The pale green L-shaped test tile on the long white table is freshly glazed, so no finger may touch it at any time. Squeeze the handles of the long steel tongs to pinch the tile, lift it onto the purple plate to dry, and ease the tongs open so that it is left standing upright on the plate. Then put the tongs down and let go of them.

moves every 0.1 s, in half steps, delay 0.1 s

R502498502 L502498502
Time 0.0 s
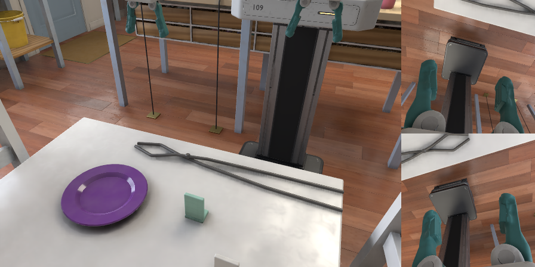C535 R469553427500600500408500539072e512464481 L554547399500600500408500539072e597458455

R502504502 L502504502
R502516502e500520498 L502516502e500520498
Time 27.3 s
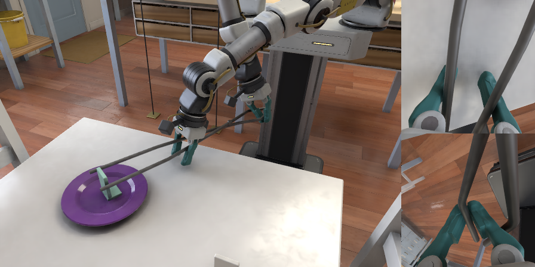C535 R544613430539590480429543555000e507496471 L487618395475596485440497580027e563539442

R508470507 L511466506
R502478512500494500500 L511476502500496500500
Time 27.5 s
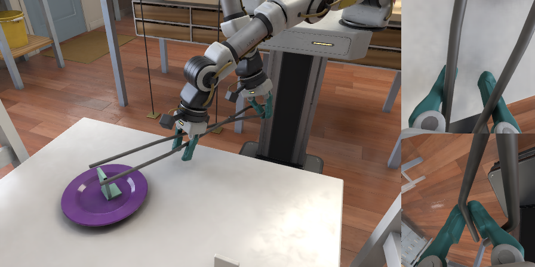C535 R545610430539590479429543555000e508493473 L488614395475596485440497580027e564534441

R496486519502490502500 L512484500500490500490
R487494533503480505500 L516492499502480500500
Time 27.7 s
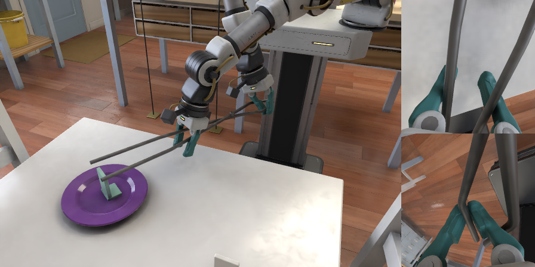C535 R545608431539590481427543554000e509492474 L489613395475596485439497579027e564532441

R481498545504472507500 L520494496500472500500
R474500552504468509500 L523494495500468500500
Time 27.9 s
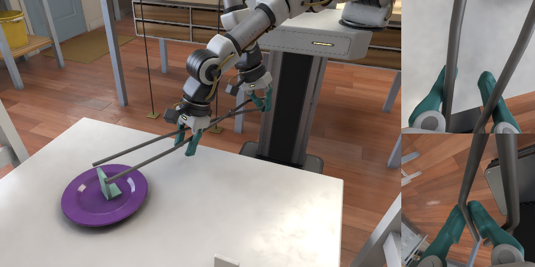C535 R543608435539591484423541548000e510490475 L490612395476596483433496574027e564530441

R466498554506464509500 L525494493500466500500
R462498551506464511500 L527492492500464500500
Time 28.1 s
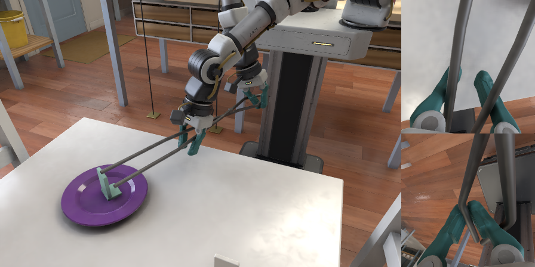C535 R539608442537592492415538537000e511488477 L493612394479596480422496563017e564528442

R459500547504464511500 L527494494500464500500
R456500542502464512500 L525496495500464500500
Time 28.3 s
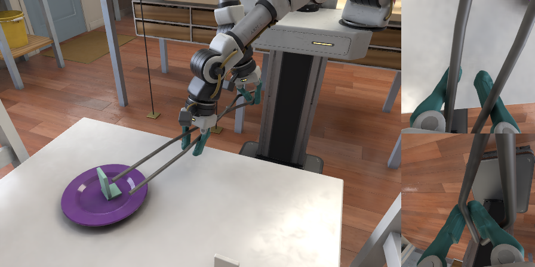C535 R536608445535593496411535529000e512487478 L495612393481596478417496555017e563526443

R453498538502464512500 L525498495500464500500
R450498533502464512500 L525496495500464500500
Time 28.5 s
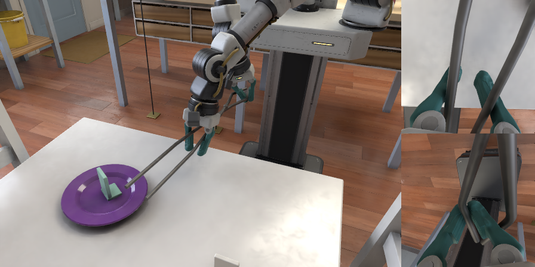C535 R530608450531595502406531515000e512486479 L498612392485596476409496541017e563525444

R447498529502464512500 L527494494500464500500
R446498524502464510500 L527496494500464498500
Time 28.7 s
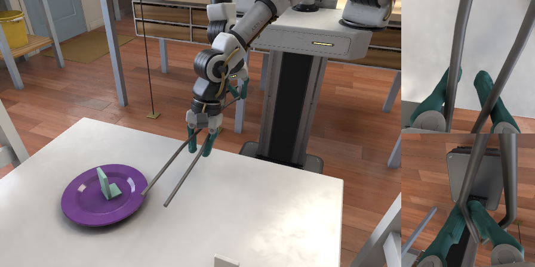C535 R525608453527596506404527502000e512485479 L500612391488596474404496529017e563524445

R445496520502464510500 L527498494502464498500
R442494514502464510500 L528500496504464499500
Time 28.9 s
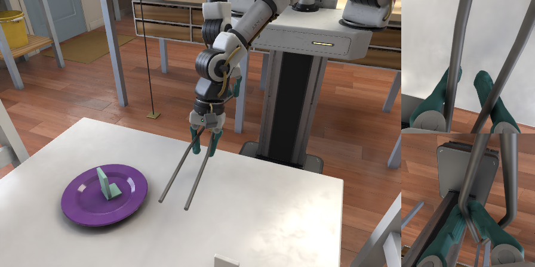C535 R521608455525596509403525493000e512485480 L502613391491596473402496520017e562524445

R440492508502462512500 L528500496504464499500
R442490504504462509500 L528502498506464499500
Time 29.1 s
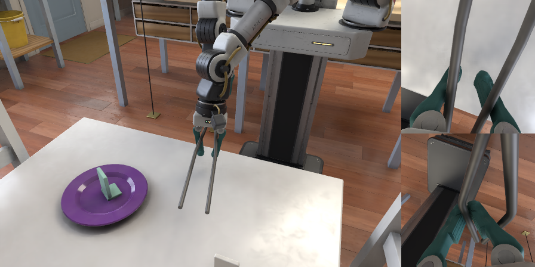C535 R514608456520597513404522481000e512485480 L504613390495596474400496507017e562524445

R440488498504462509500 L526502499508462498500
R441488492504464509500 L526504499508464500500
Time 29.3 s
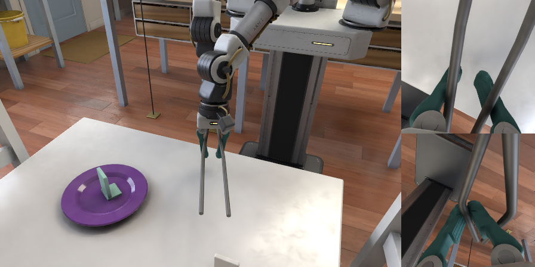C535 R509607456516597516407520469000e512485480 L507614390498597475400497494017e562525445

R440488486504464509500 L526504499508464500500
R443486481504464509500 L526504499508464500500
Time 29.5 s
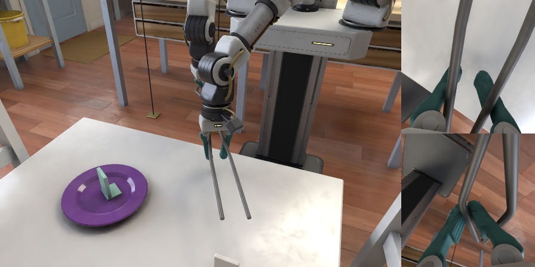C535 R502606455511598519411518458000e511486480 L509614390502598478402497481017e562526444

R444486477504464511500 L524504499509464502500
R445486473504462511500 L525504501509466502500
